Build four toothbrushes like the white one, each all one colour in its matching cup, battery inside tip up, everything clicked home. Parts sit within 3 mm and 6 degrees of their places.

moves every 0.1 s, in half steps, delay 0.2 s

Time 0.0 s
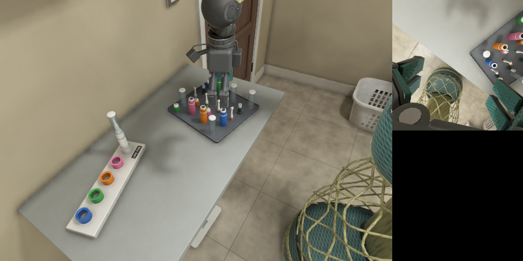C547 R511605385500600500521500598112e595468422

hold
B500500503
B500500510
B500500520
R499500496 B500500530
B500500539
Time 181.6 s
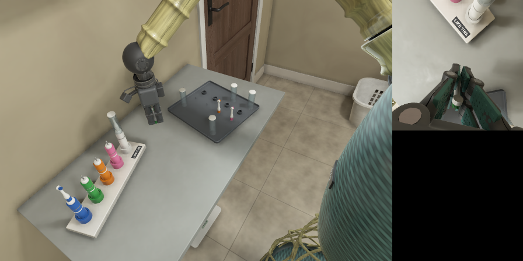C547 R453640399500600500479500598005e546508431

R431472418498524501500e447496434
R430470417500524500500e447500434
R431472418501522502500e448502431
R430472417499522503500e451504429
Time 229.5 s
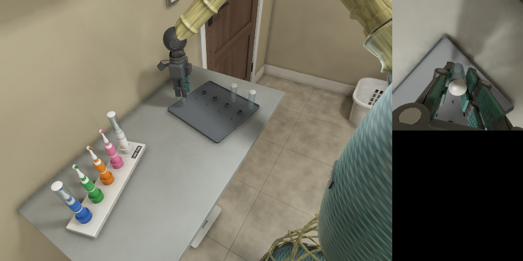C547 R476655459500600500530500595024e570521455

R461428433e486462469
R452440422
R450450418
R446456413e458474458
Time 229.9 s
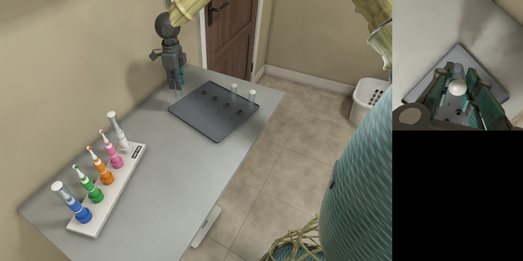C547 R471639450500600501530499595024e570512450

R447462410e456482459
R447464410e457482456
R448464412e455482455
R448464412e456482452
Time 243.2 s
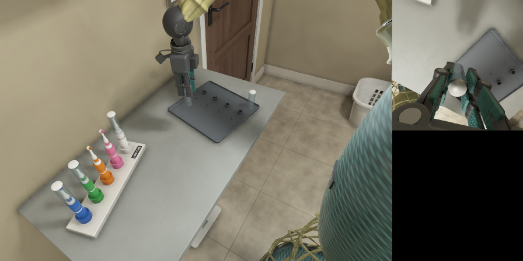C547 R482625420500600500530500595024e576494438

R419468433e435500456
R419470433e437502455
R419470430e438504453
R419468430e439504451
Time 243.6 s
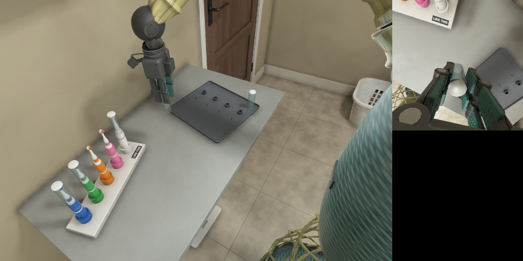C547 R464619405501600500530500595024e561493428

R420470432e439508451
R417470431e441510450
R417470431e440512448
R417470431e440514445
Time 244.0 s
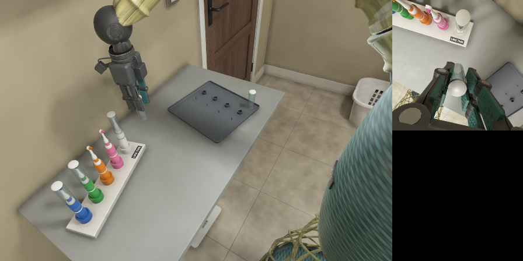C547 R446612390501600500530500595024e547494417

R420470432e442518444
R420474432e442522444
R422480435e444524443
R430490440e447528448
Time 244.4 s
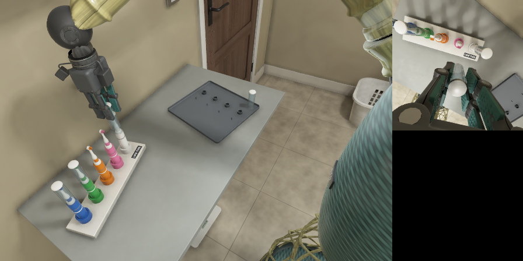C547 R429606375501600500530500595024e534497405

R450504458e462526465
R475514478
R491510494
hold
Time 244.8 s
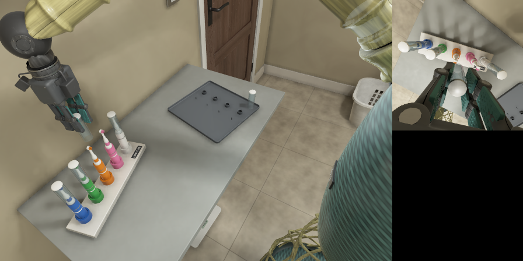C547 R414604362501600500530500595024e523503395

hold
hold
R499514498
R500530500
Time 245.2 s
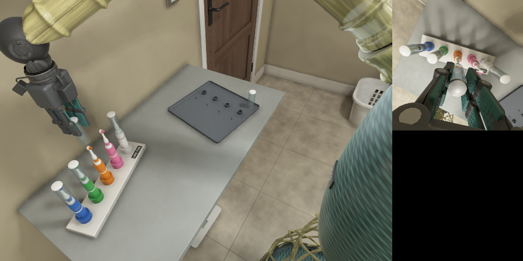C547 R413605361500600500530500595024e522504394

R500538500
R500538500
R500548500
R500560500e483526503
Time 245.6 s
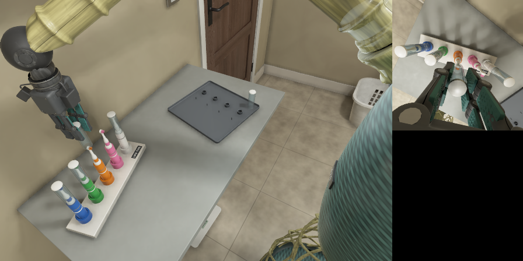C547 R413610361500600500530500595024e520506394

R500564500e482530504
R500558500e483526503
R500540500e488518500
R502526499e493512500
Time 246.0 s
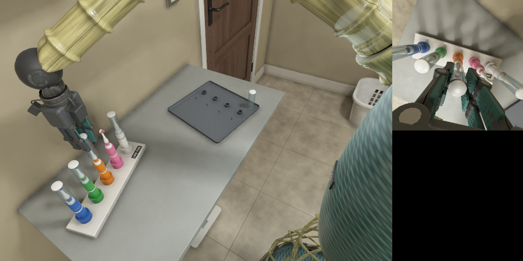C547 R413622361500600500530500595024e517511394

R502520499e494510501
R500522500
R500522500
R502526499
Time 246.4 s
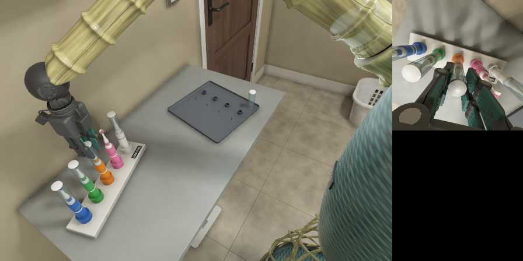C547 R413630361500600500530500595024e515515394

R500528500
hold
hold
R502526499
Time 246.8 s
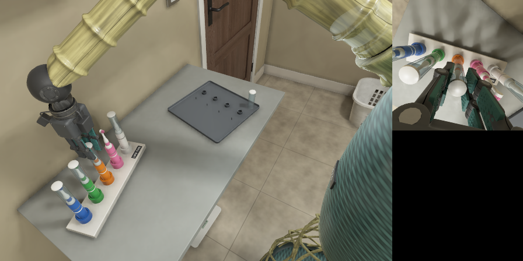C547 R413630361499600500530500595024e514515394

R502524499
R502512499
R500502500
R500494500
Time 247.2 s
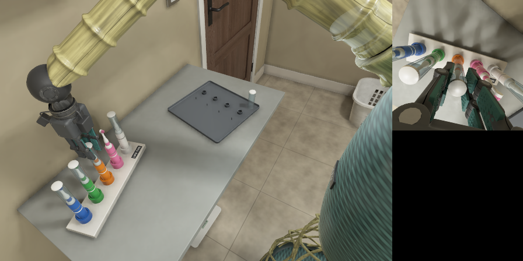C547 R413630361499600500530500595024e514515394

R502490499
R502488499
hold
hold
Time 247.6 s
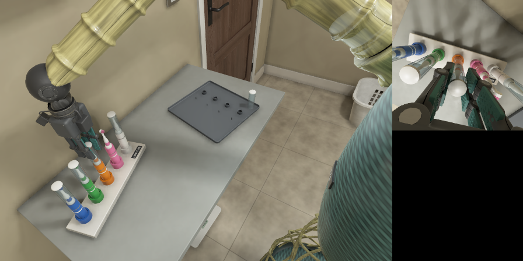C547 R413630362500600500530500595024e515514394

hold
R502506499
R502510499
R502508499
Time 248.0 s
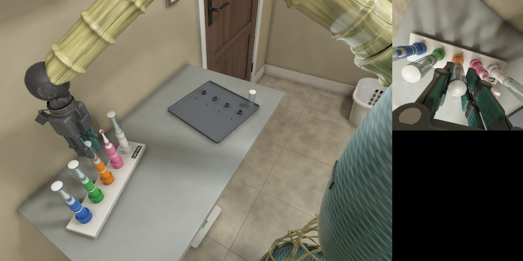C547 R413629361500600500530500595024e515514394

R500502500499500498517
hold
hold
hold
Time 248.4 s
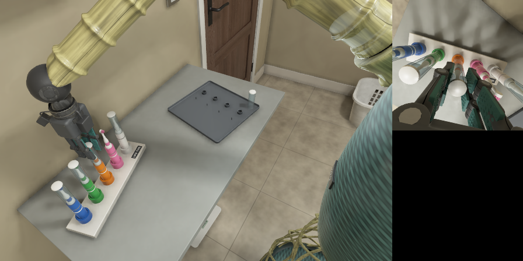C547 R413630362500600500530500595025e514514394

hold
hold
R501486497
R502468499e510486501
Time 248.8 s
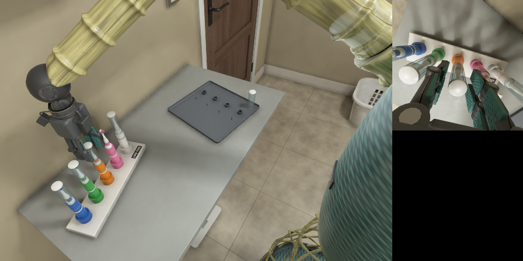C547 R413630362500600500530500595041e514515394

R504442502e519474505
R510428505e526464508
R532434518e540456520
R556454534e554452535
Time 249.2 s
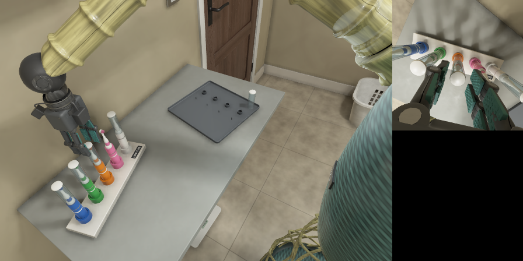C547 R413622362500600500530500595041e516512394

R577478549e562454547
R587494557e566458553
R592510558e566466553
R592518558502500499500e565472552
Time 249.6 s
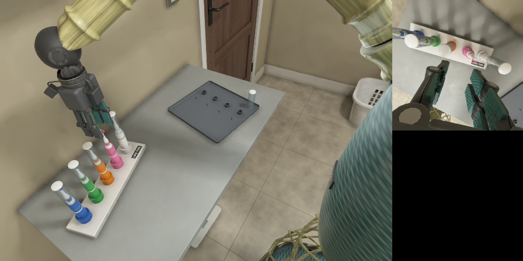C547 R429613371500600500530501595041e531499404

R591522556e564476550
R591522559e563480548
R591522556e564482547
R591522556
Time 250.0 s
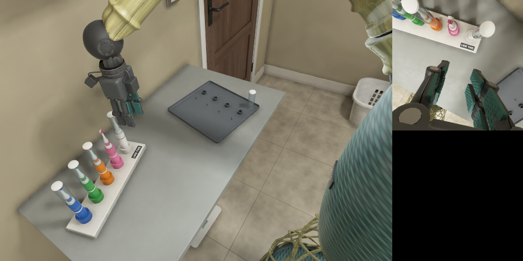C547 R446617382499600500530500595041e542495412

R591522556
R590520557e567490543
R590520557e568494545
R591522556
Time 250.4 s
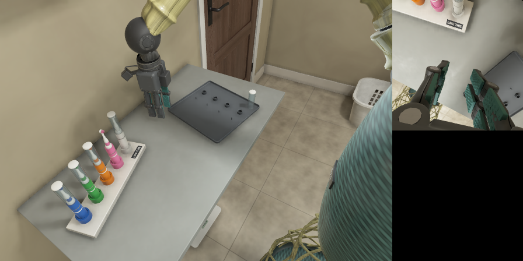C547 R466622395499600500530500595041e556491422

R591522556
R590522555e571498539
R591522556
R591522559
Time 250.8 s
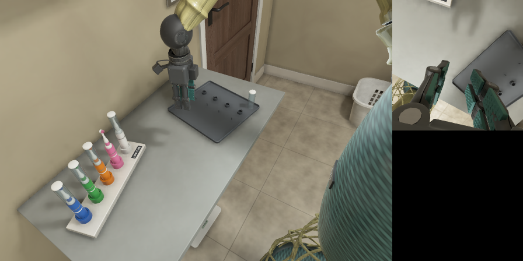C547 R485627408500600500530500595041e571489431

R590522557e577504533
R589520556
R590522557
R590522557e581510528
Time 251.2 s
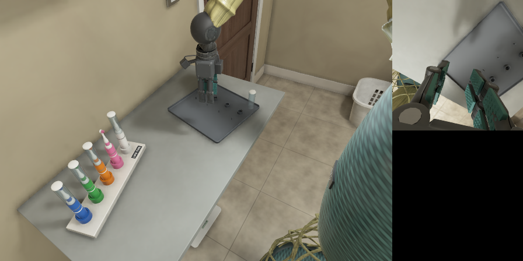C547 R505631420500600500530500595041e588490439

R591522556
R590520557
R590522557e585516520
R589524556
